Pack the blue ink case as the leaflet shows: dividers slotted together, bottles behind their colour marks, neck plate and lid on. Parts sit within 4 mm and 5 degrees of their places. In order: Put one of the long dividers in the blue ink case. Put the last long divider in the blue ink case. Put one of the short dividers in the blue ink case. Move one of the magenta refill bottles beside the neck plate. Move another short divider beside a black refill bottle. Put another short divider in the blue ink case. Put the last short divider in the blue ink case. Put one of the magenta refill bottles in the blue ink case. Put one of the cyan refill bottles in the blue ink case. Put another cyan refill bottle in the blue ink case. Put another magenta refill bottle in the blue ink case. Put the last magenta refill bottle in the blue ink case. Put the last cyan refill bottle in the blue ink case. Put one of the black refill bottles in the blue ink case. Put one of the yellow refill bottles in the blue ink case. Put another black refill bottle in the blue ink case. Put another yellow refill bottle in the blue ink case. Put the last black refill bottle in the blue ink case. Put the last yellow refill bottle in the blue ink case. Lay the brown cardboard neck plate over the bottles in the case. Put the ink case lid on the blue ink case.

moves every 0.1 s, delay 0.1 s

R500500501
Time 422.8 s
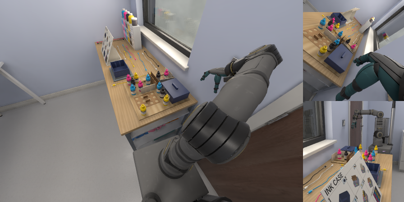C551 R573587346500600500466500594081t513490603i518589604m503590605e529546269

R500497501
R500491501e500491500
R500481501e500482500
R500472501e500474500
R500468501e500472500
R500468501e500472500
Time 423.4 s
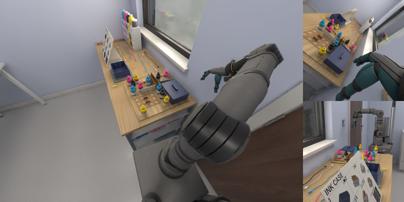C551 R573586346500600500466500594081t513490603i518589604m503590605e529546269

R500471501e500472500
R500473501e500472500
R500478501e500472500
Re499480499
hold
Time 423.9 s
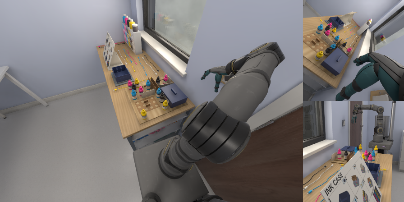C551 R573586346500600500466500594081t513490603i518589604m503590605e529546269

hold
hold
hold
B499504500
B498512500
B496523500
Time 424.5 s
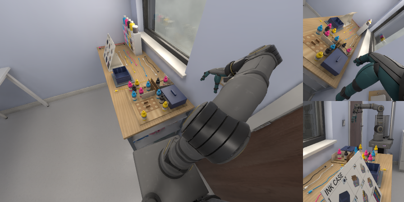C551 R573587346500600500466500594081t513490603i518589604m503590605e529546268

B495533500
B493542500
R498499500 B492549500
B490557500
B489563500
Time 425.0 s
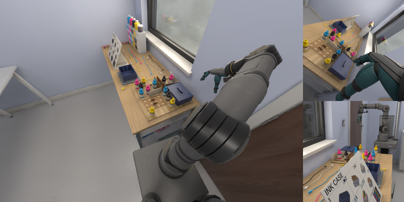C551 R573587346500600500466500594081t513490603i518589604m503590605e531546270

B488569500
B488572500
B488574500
B487574500
B487574500
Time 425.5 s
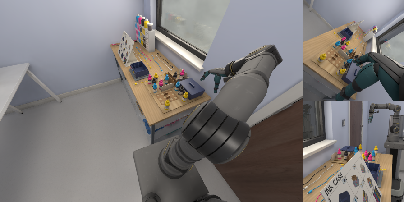C551 R573587346500600500466500594081t513490603i518589604m503590605e533546270

B488572500
B489568500
B490562500
B490556500
B492549500
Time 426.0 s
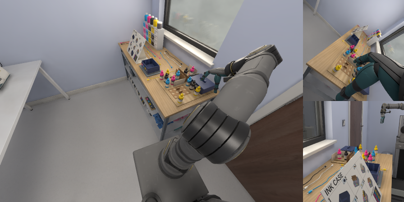C551 R573587346500600500466500594081t513490603i518589604m503590605e532546270

B493540500
B495531500
B496521500
B498511500
B500504497
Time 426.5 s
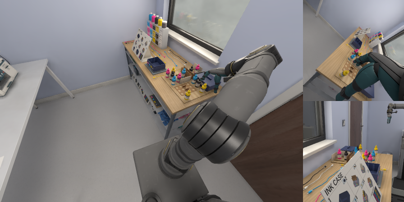C551 R573587346500600500466500594081t513490603i518589604m503590605e530546269

B504504492
B507509484
B511515476
B514520469
B518525461
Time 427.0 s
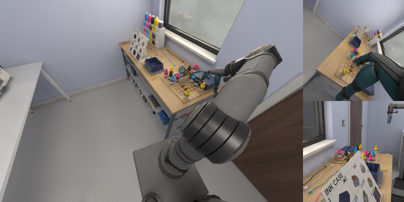C551 R573587346500600500466500594081t513490603i518589604m503590605e530546268

B521529454
B525533447
B528537441
B531541434
B533544429
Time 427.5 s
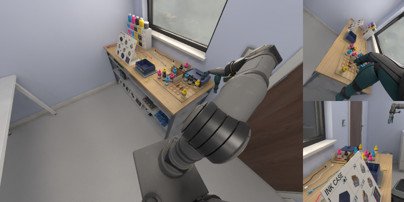C551 R573587346500600500466500594081t513490603i518589604m503590605e531546268

B536546424
B538548420
B540551416
B541553413
B543554411
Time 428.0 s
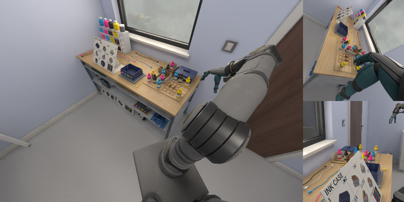C551 R573587346500600500466500594081t513490603i518589604m503590605e532546268

B544555409
B544555408
B544555408
B544555409
B544555410
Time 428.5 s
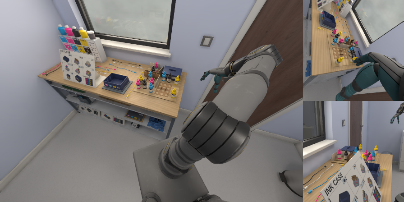C551 R573587346500600500466500594081t513490603i518589604m503590605e532546268

B543554412
B541552414
B539550418
B537547422
B535545426
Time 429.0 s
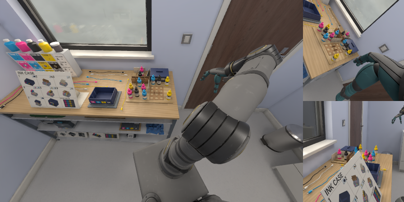C551 R573587346500600500466500594081t513490603i518589604m503590605e532546268

B532542431
B529539437
B526535443
B523531450
B520527457
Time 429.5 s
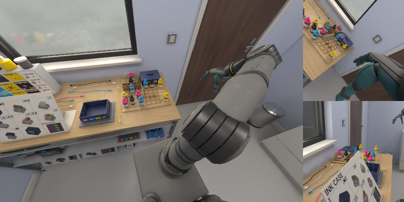C551 R573587346500600500466500594081t513490603i518589604m503590605e531546268

B516522464
B513517472
B509513480
B505508488
hold
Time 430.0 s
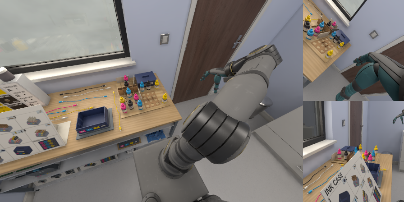C551 R573587346500600500466500594081t513490603i518589604m503590605e530546268

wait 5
Ri501500500
Rm501500500
Ri502500500m502500500
hold
hold
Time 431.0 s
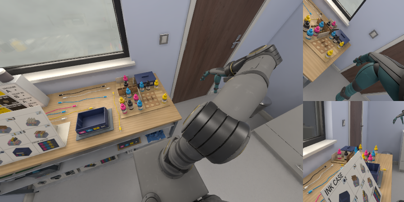C551 R573587346500600500466500594081t513490603i519589604m505590605e529546269

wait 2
R491487506501500501500t500501500i500497501m500499500
R480477513t500506501i500491501m500493500
R463475522502500502500t500511501i500486501m500488500
R450484530502500503500t500515501i500488500m500488500
R441493535502500504500t500513500i500490500m500488500
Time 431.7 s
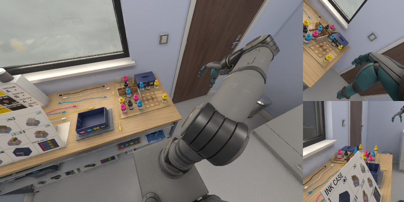C551 R566581351499600501466498594069t513497604i520577606m505581605e529546268

R438498537503500504500t500512500i500489500m500488500
R438500537503500504500t500512500i500489500m500488500
R438500537503500503500t500513500i500489500m500488500
R438500537503500503500t500511500i500489500m500488500
R437500537503500504500t500509500i500494500m500493500
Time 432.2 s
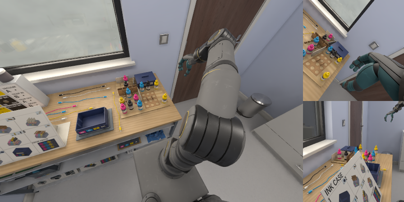C551 R543580364494600504466494594037t513514605i520563606m505565605e527546267

R437500537503500504500t500503500i500495500m500495500
R437500537503500504500t500503500m500497500
R438500538504500504500t500503499i500496499m500497499
R438500538504500504500t500502500i500499500m500498500
R438500537504500504500
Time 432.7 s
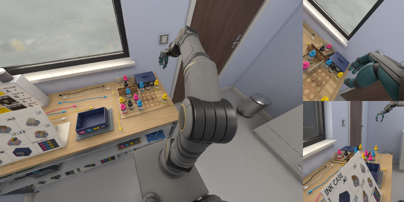C551 R516580379489599508467489594020t513523605i520555606m505556605e528546274

R438500537503500504500i500501500
R438500537503500503500
R438500538503500503500
R438502538504500504500
R439505537504500504500
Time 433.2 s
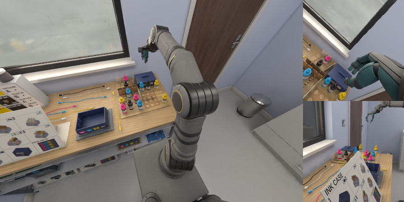C551 R487580395484598512467484593019t513523605i520555605m505555605e527549290

R442515536504500504500
R447528533503501503500
R455544528503501503500
R464555523504501503500
R473564517504500504500
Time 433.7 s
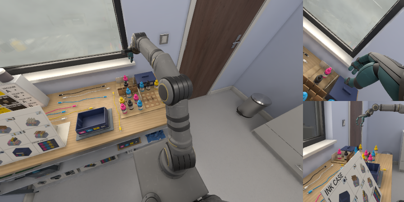C551 R464589409480597516469478593019t513524605i520555605m505555605e519557307

R480568514504500504500
R486572510503500503500
R489572508503500503500
R492573506503500503500
R495572504503500503500
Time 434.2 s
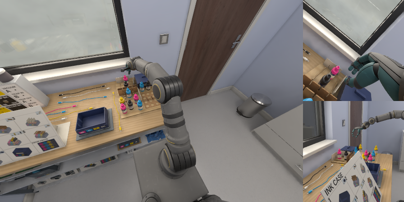C551 R456618414475595520470473591019t513524605i520555605m505555605e515563313

R497573503503500503500
R498571502503500503500
R499565501503500503500
R499555500502500503500
R501536500
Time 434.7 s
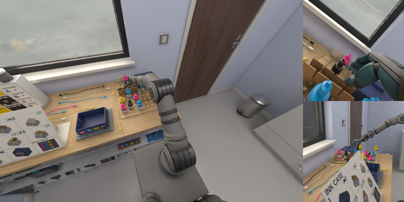C551 R454647415471593524471468590019t513524605i520555605m505555605e511572321

R501518500
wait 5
R501499501
hold
hold
R501499500
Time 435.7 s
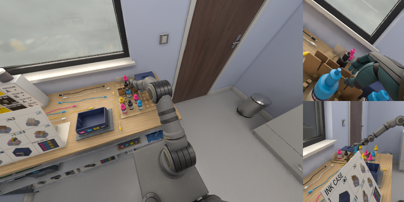C551 R454654415470592524471467590019t513524605i520555605m505555605e510577323

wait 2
R501509500501500500500
R501519500
R501526500
R501525500
R501517500
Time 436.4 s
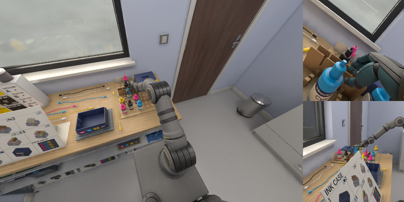C551 R454660415470592525471466590019t513524605i520555605m505555605e509579325

R501509499500501500500
hold
hold
R500500500
hold
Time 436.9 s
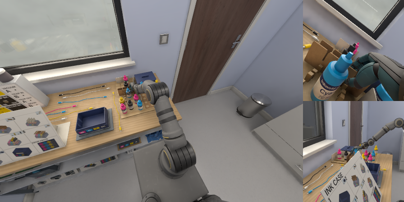C551 R454663415470592525472466590019t513524605i520555605m505555605e507581325

Rt500506500i500496500m500495500
hold
Rt500506500i500495500m500495500
Rt500506500i500495500m500494500
Rt500505500i500495500m500495500
Rt500505500i500495500m500494500
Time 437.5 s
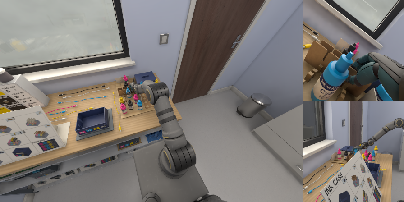C551 R454663415470592525472466590007t513530605i520550605m505549606e507581325

Rt500505500i500495500m500495500
Rt500501500i500495500m500499500
Rt500505498i499498499m500498498
Rt501510496i499497498m500496497
Rt501514494i498496497m500494496
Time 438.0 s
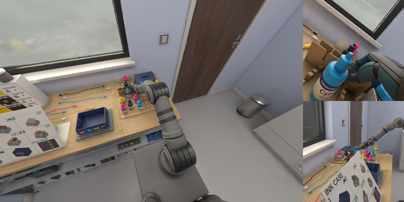C551 R454663415470592525472466590001t513532605i520546606m505546606e507581325

Rt501512496i499495498
Rm499494497
hold
hold
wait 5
R501491500
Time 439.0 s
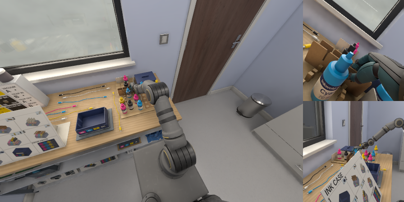C551 R454663415470592525472466590000t513534605i520546605m505546605e507581325

R501477500
R500459499
R497444497498500500500
R493436492496500499500
R487434484495500499500
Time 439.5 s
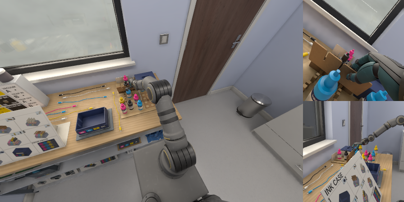C551 R454650414470592525472467590000t513534605i520546605m505545605e509576322

R480440474495500498500
R472450464495500498500
R465464456495499498500
R460477450495500499500
R458487447495500499500e478487464
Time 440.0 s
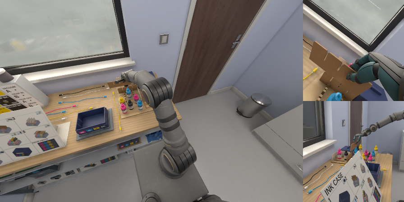C551 R444629401472594518471474592000t513534605i520546605m505545605e506563309

R457494445495500498500
R457498446495500498500
R457499446495500498500
R456500445495500498500
R456500445495500498500
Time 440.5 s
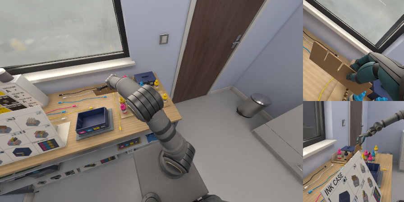C551 R426626378474596511471481594000t513534605i520546605m505545605e497559294

R456501445495500498500
R457503446495500499500
R458510447495500499500
R461520450495500499500
R467530459495500499500
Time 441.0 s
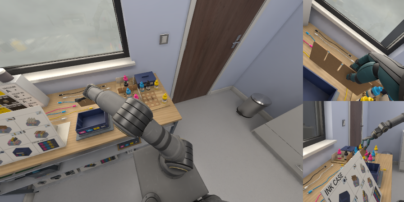C551 R408628355476597505471488595000t513534605i520546605m505545605e489561284

R478536473496500499500
R489532486497500499500
R496520495
hold
hold
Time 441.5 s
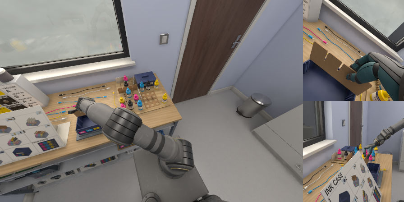C551 R400640345478598500471493595000t513534605i520546605m505545605e482567280

hold
R501500501500499501500
R503501500501498504500
R505502500502497508500
R506503499503496510500
R506503499503496511500
